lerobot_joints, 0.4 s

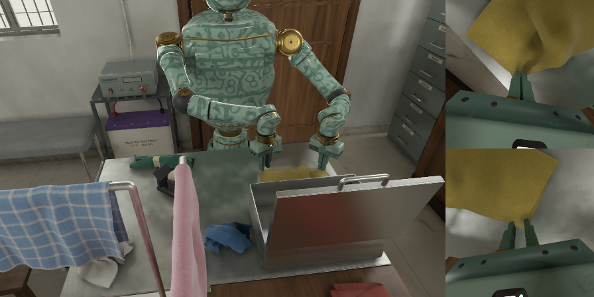R joints 81 -9 -92 71 103 -101 80, 445 113 30, 2 1 -100, 53 -85 0, 19. L joints 31 45 -24 107 99 -133 37, 444 332 15, 0 1 -100, -67 -75 -1, 2. Torso joints 291. Base. Camera 1332 -43 769, -81 0 -59, 2 100 -3
{"right_j1.pos": 80.8, "right_j2.pos": -8.6, "right_j3.pos": -92.1, "right_j4.pos": 70.6, "right_j5.pos": 102.9, "right_j6.pos": -101.3, "right_j7.pos": 79.8, "right_grip.pos": 17, "left_j1.pos": 30.7, "left_j2.pos": 44.7, "left_j3.pos": -23.9, "left_j4.pos": 107.1, "left_j5.pos": 99.3, "left_j6.pos": -133.1, "left_j7.pos": 37.2, "left_grip.pos": 2, "t1.pos": 291.5, "forward.pos": 0.0, "left.pos": 0.0, "turn_left.pos": 0.0}

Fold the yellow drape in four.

{"right_j1.pos": 81.2, "right_j2.pos": -9.2, "right_j3.pos": -92.7, "right_j4.pos": 70.2, "right_j5.pos": 103.2, "right_j6.pos": -100.9, "right_j7.pos": 86.7, "right_grip.pos": 23, "left_j1.pos": 30.9, "left_j2.pos": 44.7, "left_j3.pos": -24.1, "left_j4.pos": 106.9, "left_j5.pos": 99.5, "left_j6.pos": -133.2, "left_j7.pos": 37.2, "left_grip.pos": 3, "t1.pos": 291.4, "forward.pos": 0.0, "left.pos": 0.0, "turn_left.pos": 0.0}
